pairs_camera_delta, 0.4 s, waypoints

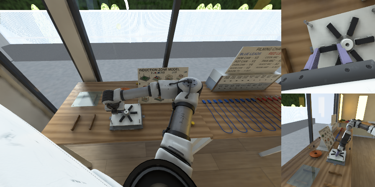R -158 125 661, -1 47 88, 100 -4 3, 49. Base. Camera 629, 0 -73 -68

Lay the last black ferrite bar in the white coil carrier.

position x=+0 y=+8 z=+7 rotation rx=+0.0 ry=+0.1 rz=+0.2 grip=-10 | base forward=+0 left=+0 turn_left=+0.0
